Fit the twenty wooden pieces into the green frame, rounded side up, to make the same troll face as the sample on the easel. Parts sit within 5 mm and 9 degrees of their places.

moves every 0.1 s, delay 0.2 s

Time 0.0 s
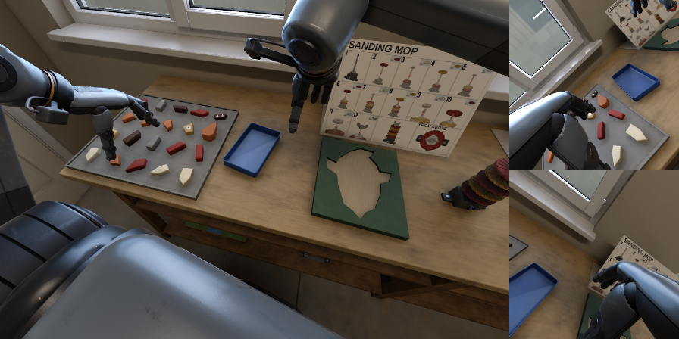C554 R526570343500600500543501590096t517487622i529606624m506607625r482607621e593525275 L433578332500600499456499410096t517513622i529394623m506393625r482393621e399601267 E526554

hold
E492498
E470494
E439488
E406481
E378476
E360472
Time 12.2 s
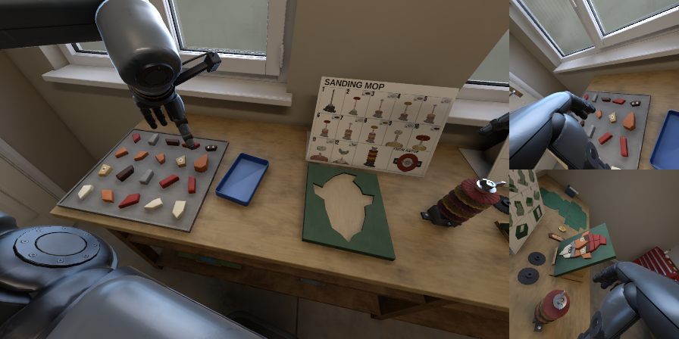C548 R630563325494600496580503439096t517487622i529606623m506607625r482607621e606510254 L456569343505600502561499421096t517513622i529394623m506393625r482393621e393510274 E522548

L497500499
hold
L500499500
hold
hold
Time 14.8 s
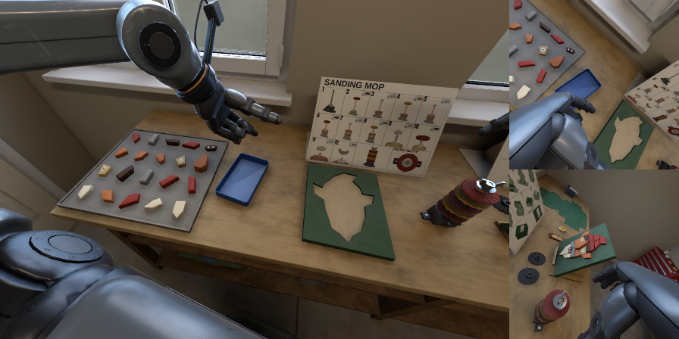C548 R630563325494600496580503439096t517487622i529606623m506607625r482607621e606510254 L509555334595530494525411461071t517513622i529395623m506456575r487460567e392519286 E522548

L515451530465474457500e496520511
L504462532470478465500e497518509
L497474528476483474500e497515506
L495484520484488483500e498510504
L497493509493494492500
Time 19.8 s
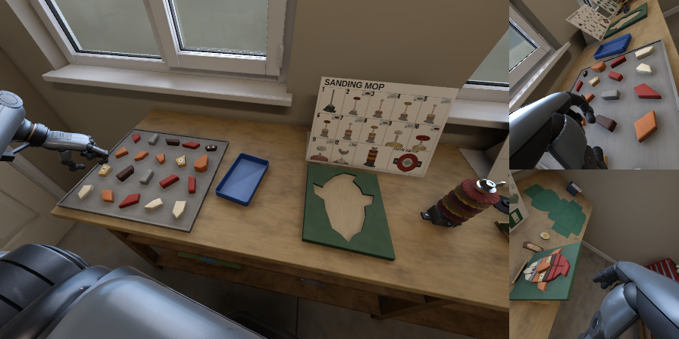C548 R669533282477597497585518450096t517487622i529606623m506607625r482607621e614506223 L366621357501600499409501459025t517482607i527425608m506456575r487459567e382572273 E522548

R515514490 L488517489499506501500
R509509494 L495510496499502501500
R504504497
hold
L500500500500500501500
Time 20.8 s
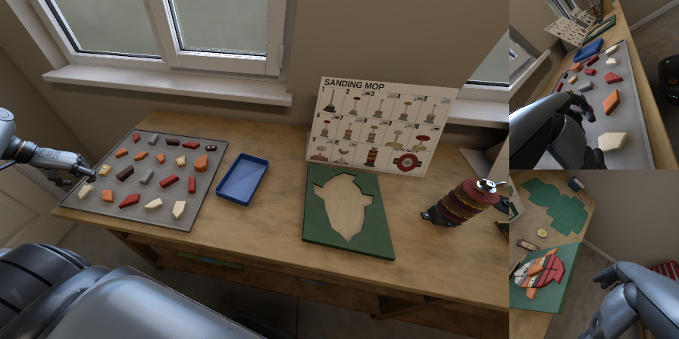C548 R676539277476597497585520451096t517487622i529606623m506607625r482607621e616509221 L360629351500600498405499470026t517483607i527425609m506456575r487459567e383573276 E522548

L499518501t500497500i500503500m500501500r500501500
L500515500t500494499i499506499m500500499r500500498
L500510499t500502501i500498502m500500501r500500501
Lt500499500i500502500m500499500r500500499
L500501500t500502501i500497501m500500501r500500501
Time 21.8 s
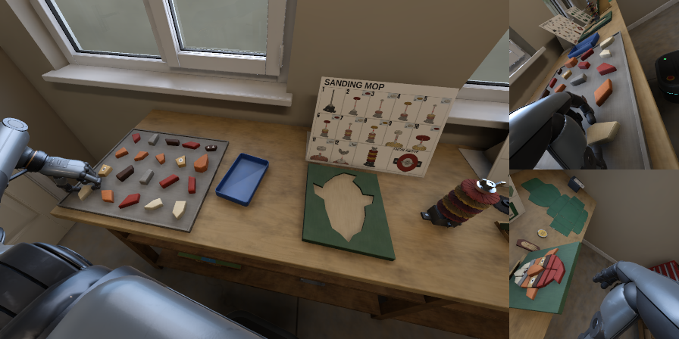C548 R676539277476597497585520451096t517487622i529606623m506607625r482607621e616509221 L359638352500600498404499471019t517478608i526429609m506456575r487460567e385576279 E522548

hold
Li500505500
Lt500502500i500501500
Lt500500499i500502499m500500498r500500499
Lt501497498i500504498m500500497r500500497
hold
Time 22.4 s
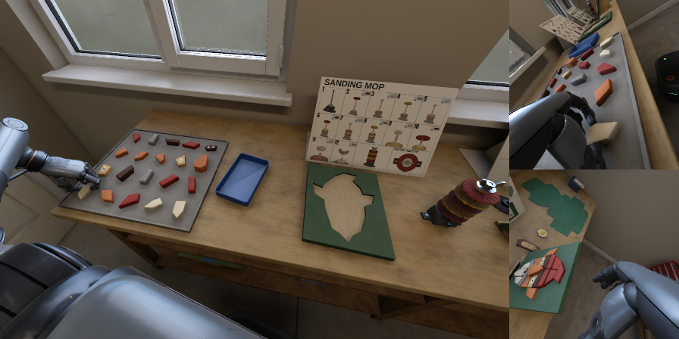C548 R676539277476597497585520451096t517487622i529606623m506607625r482607621e616509221 L359638352500600498404499471014t517476608i526433609m506456575r487460567e385576279 E522548

Lt501494499i500505499m500500497r500500497
Lm500500497r500500497
Lm500500497r500500497
Li499506498m500500497r500500497
Lm500500497r500500497
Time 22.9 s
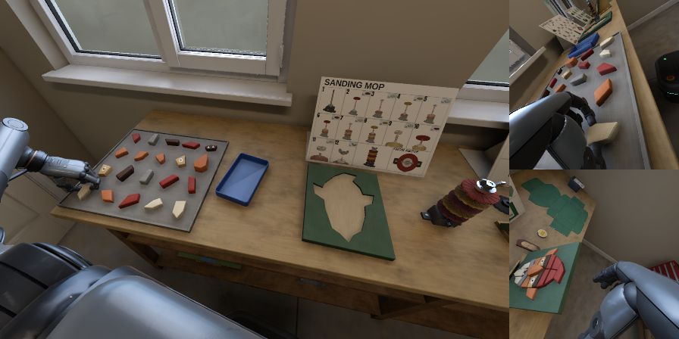C548 R676539277476597497585520451096t517487622i529606623m506607625r482607621e616509221 L359638352500600498404499471013t517474607i526434609m506456570r487459562e385576279 E522548

hold
L500498500i500505498m500500497r500499497
L500493500m500500497
L501483500t501496498
L504474499500501500500m500499498r500499499
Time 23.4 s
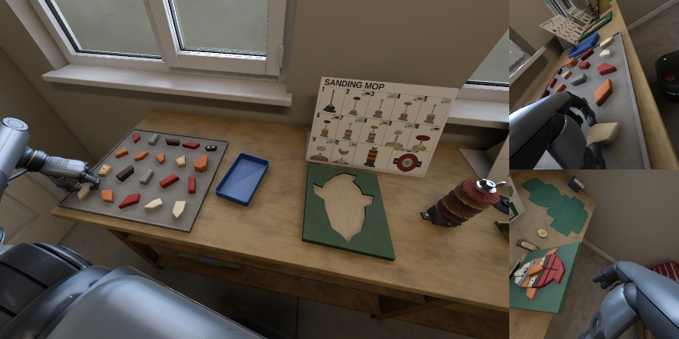C548 R676539277476597497585520451096t517487622i529606623m506607625r482607621e616509221 L359637352500600498404499471012t517474608i526435609m506456566r487459558e384575278 E522548

L516469499500505500500
L529470499500510500500e494492487
L543479499500514500500e495495488
L555488499500517500500t500497499e497499490
L561495499500517500500
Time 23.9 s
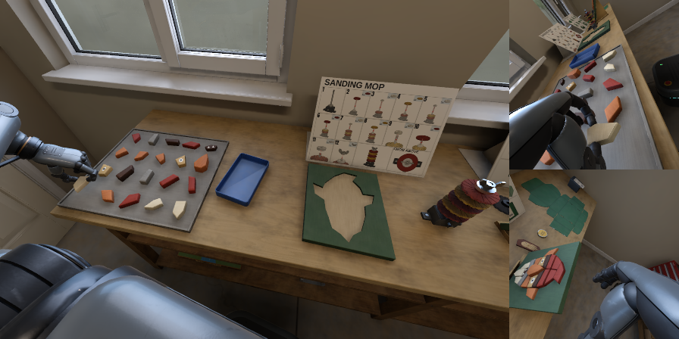C548 R676539277476597497585520451096t517487622i529606623m506607625r482607621e616509221 L368623352499600499402499481013t517474607i526435609m506455564r486458557e381572272 E522548

L563498498500515499500
L564500497499513499500
L564500497500511499500
L564500497500509499500e502503504
L564500496500507499500e502502507
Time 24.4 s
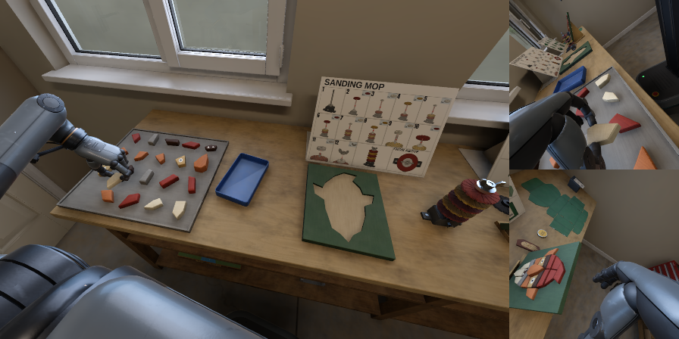C548 R676539277476597497585520451096t517487622i529606623m506607625r482607621e616509221 L401621350498600499400498509013t517474608i526435609m506455564r486458557e382575270 E522548

L564499496500505499500e503503509
L564499495500504499500e504504511
L564500494e505504514
L564500493e506504516
L564500492
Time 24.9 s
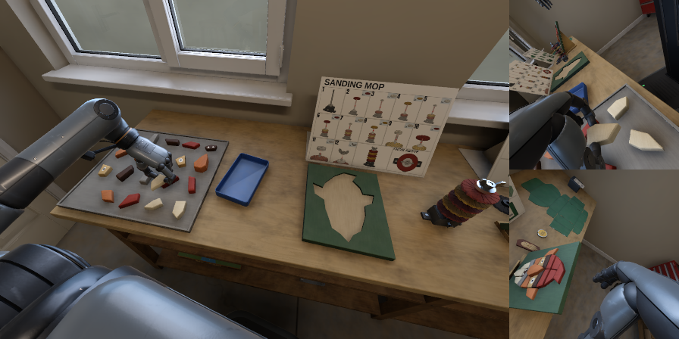C548 R676539277476597497585520451096t517487622i529606623m506607625r482607621e616509221 L436621348498600499402498520013t517474608i526435609m506455564r486458557e383576275 E522548

L564500492501499499500
L564500491501497499500
L563499490501496499500
L563499489501495498500
L563500488501494498500
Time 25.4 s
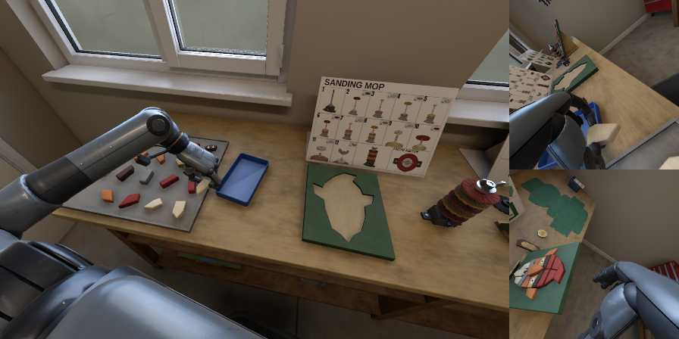C548 R676539277476597497585520451096t517487622i529606623m506607625r482607621e616509221 L470621342498600499402498518013t517474608i526435609m506455564r486458557e389578287 E522548

L564500487500493499500
L564499487500492499500e532522527
L563499487501491498500e537525524
L563500486501490499500e542525523
L563500485501489499500e547524522
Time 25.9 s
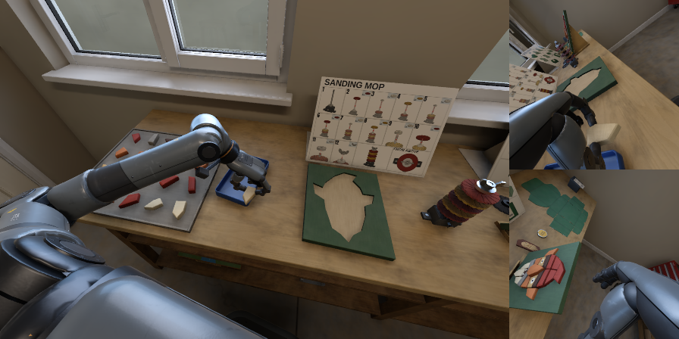C548 R676539277476597497585520451096t517487622i529606623m506607625r482607621e616509220 L504621335498600499400498506013t517474608i526435609m506455564r486458557e405588302 E522548

L563500486501488499500e551522519
L563501486500487499500e555520515
L563502486500487499500e558518510
L559508486501487499500e556516505
L553513488501487499500
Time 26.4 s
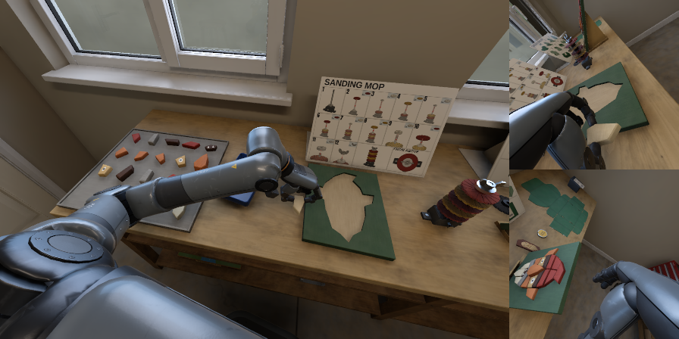C548 R676539277476597497585520451096t517487622i529606623m506607625r482607621e616509220 L537621327498600499401498484013t517474608i526435609m506455564r486458557e433599311 E522548

L539520492501490499500
L524524495501494499500
L511519498
L503512500
hold
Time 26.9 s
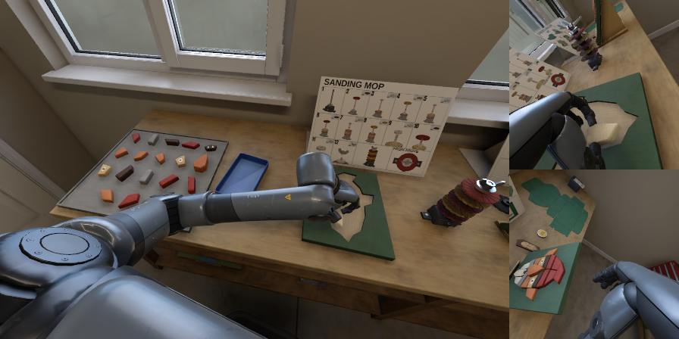C548 R676539277476597497585520451096t517487622i529606623m506607625r482607621e615509221 L558630322498600499405498468013t517474608i526435609m506455564r486458557e449604309 E522548

hold
hold
L500501500
L500503500500499500500
L501504501500498501500
L501505501
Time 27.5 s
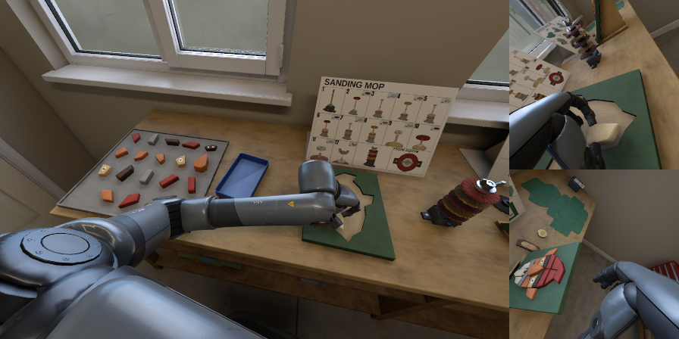C548 R676539277476597497585520451096t517487622i529606623m506607625r482607621e616509221 L559632322499600500405499467013t517474608i526435609m506455564r486458557e449605309 E522548

L501505501500498500500
L500506501
L500505501
L499505500t502497499
L499505499
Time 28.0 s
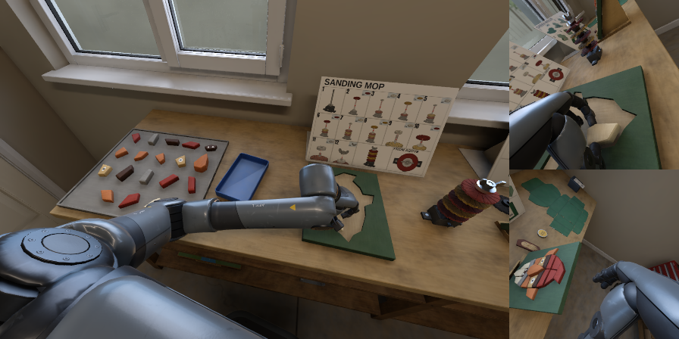C548 R676539277476597497585520451096t517487622i529606623m506607625r482607621e616509221 L559635323498600500407498464013t517474608i526435609m506455564r486458557e449606308 E522548

L499504499
hold
L499502500
hold
hold
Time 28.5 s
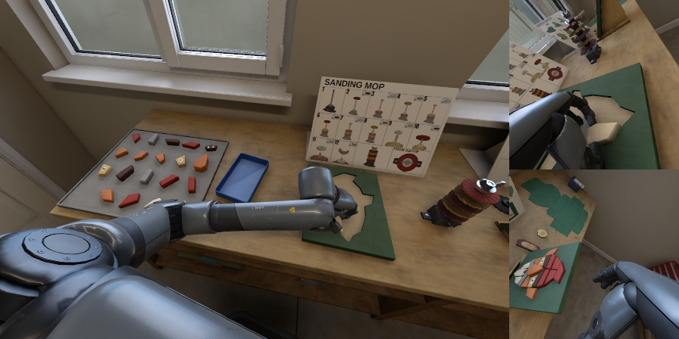C548 R676539277476597497585520451096t517487622i529606623m506607625r482607621e616509221 L559637322499600500407499465013t517474607i526434609m506455564r486458557e449606307 E522548

L499503499t501498500i500503499
Lt499500500i500501500
Lt500501500i500499500
Lt500502500i500499500
L499500500t500504501i500498500
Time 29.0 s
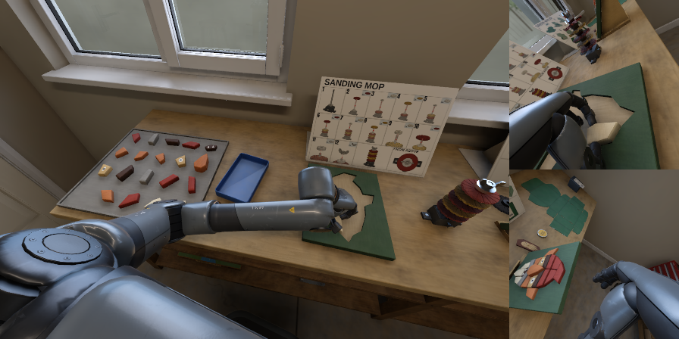C548 R676539277476597497585520451096t517487622i529606623m506607625r482607621e616509221 L559637322499600500407499465013t517474607i526433610m506455564r486458557e449606307 E522548

L499495500t500504501i500498499
L499485500500501500500t501509502i501492499m500501504r500501504
L496474501t501506500m500500506r500501505
L488464503500504500500t500504500i500495500m500500506r500500506
L477461505500508500500m500500506r500501506
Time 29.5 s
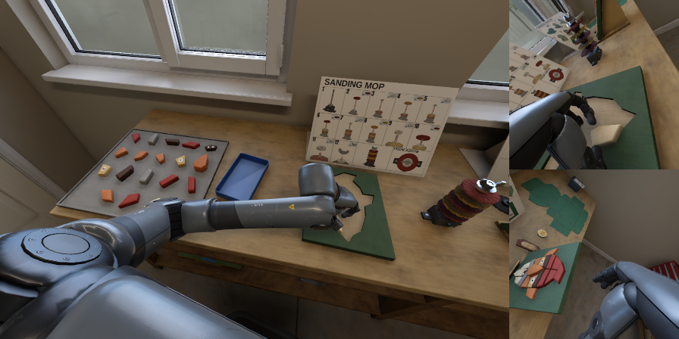C548 R676539277476597497585520451096t517487622i529606623m506607625r482607621e616509221 L558631323498600500406498465025t518482608i526426609m506456567r487459560e449605309 E522548

L463466509500512500500m500500505r500501505
L452474512500515500500m500501504
L445482512499516500500
L441488512499517501500r500500501
L440493512500517501500m500500501
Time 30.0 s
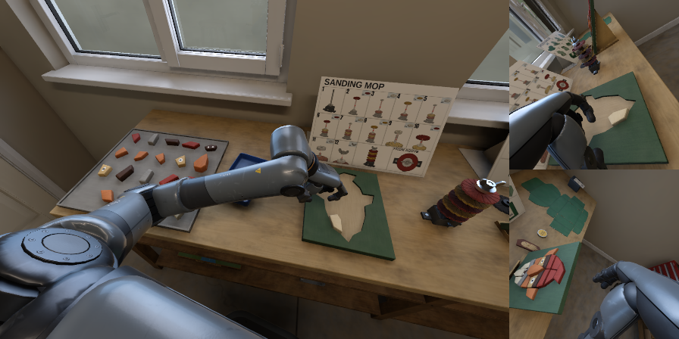C548 R676539277475597497585520451096t517487622i529606623m506607625r482607621e616509221 L537615328499600500401499487026t517483608i527425609m506456574r487460566e431597312 E522548

L440495512500516501500
L439497511499515501500
L439498510499515501500
L439499509499515500500
L438500508499515501500e470487475
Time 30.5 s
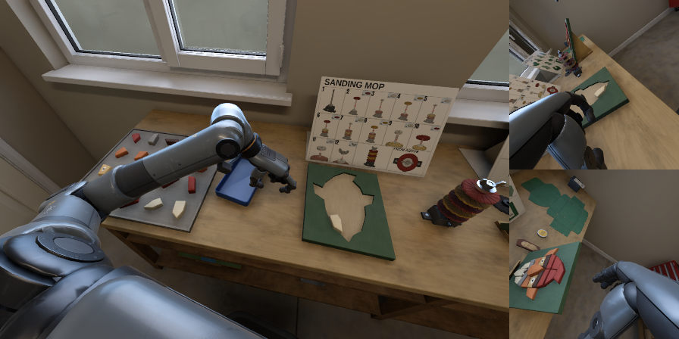C548 R676539277475597497585520451096t517487622i529606623m506607625r482607621e616509221 L505612334499600500401499516026t517483608i527425609m506456575r487460567e405587303 E522548

L438501507499515501500
L438501506499515501500
L438502504500515501500
L438503502500515501500
L437505501499515501500
